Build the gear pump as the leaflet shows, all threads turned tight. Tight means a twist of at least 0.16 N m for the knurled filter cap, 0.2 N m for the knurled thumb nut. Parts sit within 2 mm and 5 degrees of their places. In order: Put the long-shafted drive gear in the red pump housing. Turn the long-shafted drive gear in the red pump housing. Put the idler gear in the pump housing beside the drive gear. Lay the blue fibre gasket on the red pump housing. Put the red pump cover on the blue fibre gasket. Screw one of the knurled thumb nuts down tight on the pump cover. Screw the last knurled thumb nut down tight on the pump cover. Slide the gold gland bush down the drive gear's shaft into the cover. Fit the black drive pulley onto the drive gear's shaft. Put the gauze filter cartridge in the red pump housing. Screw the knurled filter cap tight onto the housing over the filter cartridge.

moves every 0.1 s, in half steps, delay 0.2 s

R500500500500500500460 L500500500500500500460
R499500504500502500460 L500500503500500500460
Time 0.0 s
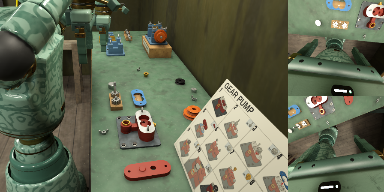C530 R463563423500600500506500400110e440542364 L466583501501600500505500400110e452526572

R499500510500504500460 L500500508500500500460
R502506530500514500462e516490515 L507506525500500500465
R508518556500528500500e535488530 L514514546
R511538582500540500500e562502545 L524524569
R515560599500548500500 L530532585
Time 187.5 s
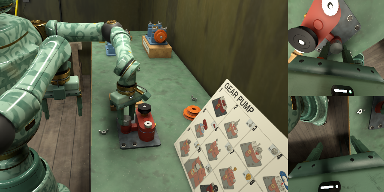C530 R442614419500600500597500523090e429577351 L491636444500600500413500451038e473574514

L500500503499614501500
L500500503500612500500
L500500503500612500500
L500500503501614501500
L501500501501614501500
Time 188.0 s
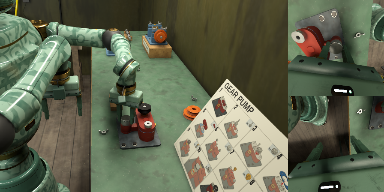C530 R442614419500600500597500523090e429577351 L491636444500600500413501550038e473582515

L501500501500612500500
L501500501500614500500
L501500501500614500500
L501500501500614500500
L503500500500612500500
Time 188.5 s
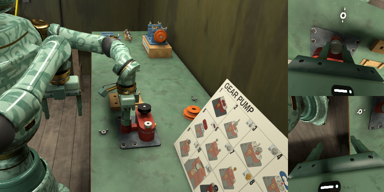C530 R442614419500600500597500523090e429577351 L491636444500600500500500600038e472590514

L503500500500612500500
L503500500500614500500
L503500500500614500500e493536488
L501500499500614500500
L501498499499588501500
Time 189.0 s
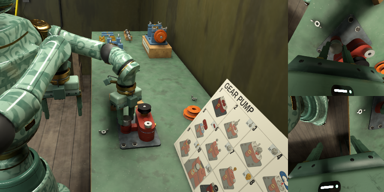C530 R442614419500600500597500523090e429578351 L491636445500600500586500550038e470598512

L501498499499544501500
hold
hold
L501498499500500500510
L501498499500500500508
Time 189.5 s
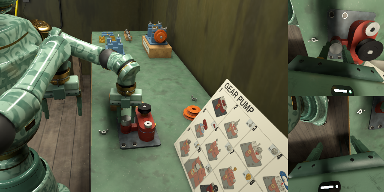C530 R442614419500600500597500523090e429578351 L491636445500600500600500502038e469601511

hold
hold
L497498500500492500500
L497500500500452500500
L499500499500410500500
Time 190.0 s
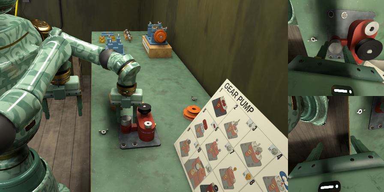C530 R442614419500600500597500523090e429578351 L492636445500600500600500502046e469601511

L500498500500392500500e506474508
L499498501500388500500
L499500501500386500500
L499500501500386500500
L500498500500388500500
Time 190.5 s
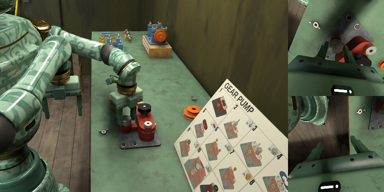C530 R442614419500600500597500523090e429577351 L491636444500600500565500576046e471594513

L497498500501386499500
L499498501501386499500
L499498501500388500500
L500498500500388500500e503478503
L499498499500386500500
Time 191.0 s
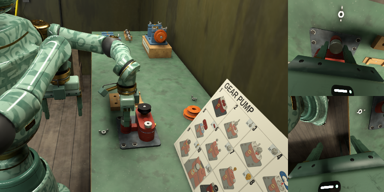C530 R442614419500600500597500523090e429577351 L492636445500600500467500594046e472585515

L499500499500386500500
L499498501501388499500
L499498501501386499500
L497498500500388500500
L500498500500388500500
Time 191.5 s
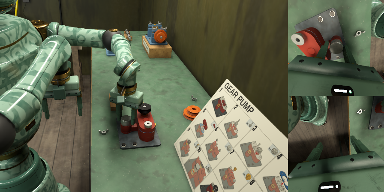C530 R442614419500600500597500523090e429578351 L491636445500600500402500518046e473578515

L500498500500386500500
L499498501500386500500
L497498500500386500500
L499498499500386500500
L500498500500388500500
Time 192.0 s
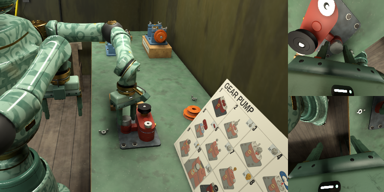C530 R442614419500600500597500523090e429578351 L492636444500600500427500432046e473571514

L499500501500388500500
L499500501500394500500
L499498501500432500500
hold
hold
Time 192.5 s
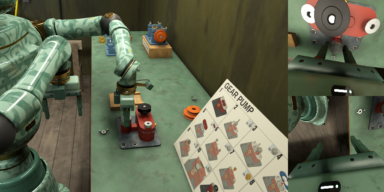C530 R442614419500600500597500523090e429578351 L492637445500600500527500404046e471562512

L500498500500500500460
L499498499500500500460
L499500501503500500461
hold
L499500501500508500500
